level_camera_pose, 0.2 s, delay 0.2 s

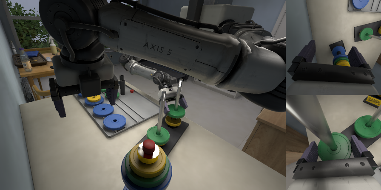R 174 369 561, 34 52 -78, -91 0 -41, 91. L -113 172 274, -13 97 22, 86 0 51, 94. Base. Camera 479, 3 48 88, 100 -6 0
R543592390534552422409500459091 L472543318487597522586500551094 B500500500

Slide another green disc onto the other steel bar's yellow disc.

R543601390535552422409500459081
